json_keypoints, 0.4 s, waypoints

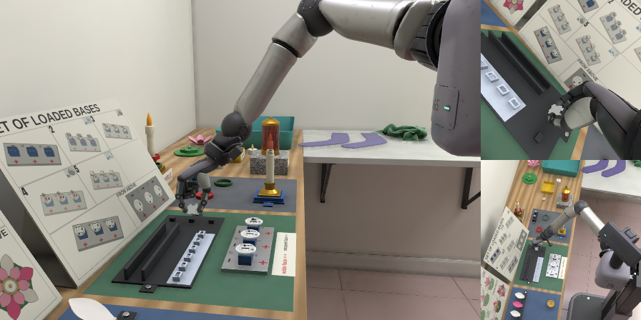R 535 -230 43, -2 20 -98, 98 18 1, 9, tips 13 24 104, 13 55 105, 5 37 58, -8 35 51. Base. Camera 304 532 353, 16 -96 -25, -99 -16 -1
{"arm": {"points": [537.7, -254.6, 160.4, 520.3, -232.9, 42.7, 549.2, -227.6, 43.1], "thumb": [13.2, 24.1, 103.8], "index": [12.7, 55.3, 104.6], "middle": [5.4, 36.8, 57.8], "ring": [-8.4, 34.9, 50.6]}, "base": [0.0, 0.0, 0.000]}

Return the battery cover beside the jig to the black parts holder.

{"arm": {"points": [506.5, -197.7, 158.8, 521.9, -228.6, 43.1, 539.8, -210.5, 43.5], "thumb": [13.1, 26.2, 103.2], "index": [13.1, 53.3, 104.1], "middle": [5.3, 36.9, 58.3], "ring": [-8.4, 34.9, 50.5]}, "base": [0.1, 0.0, 0.000]}
